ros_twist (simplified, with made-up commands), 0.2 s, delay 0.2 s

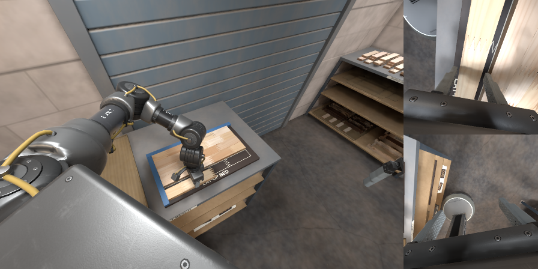R 506 -331 338, 0 0 -100, 0 -100 0, 110. L 393 229 59, 0 0 -100, 56 83 0, 54. Base. Head 29 49. Camera 119 37 749, 58 32 -75, 48 -88 0

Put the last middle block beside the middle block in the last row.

right_twist: {linear: {x: 0.000, y: 0.000, z: 0.000}, angular: {x: 0.00, y: 0.00, z: 0.00}}
right_gripper: {position: 0.110}
left_twist: {linear: {x: -0.193, y: 0.132, z: 0.004}, angular: {x: 0.00, y: -0.01, z: -0.52}}
left_gripper: {position: 0.059}
cmd_vel: {linear: {x: 0.000, y: 0.000}, angular: {z: 0.00}}
head: {pan: 0.00, tilt: 0.00}
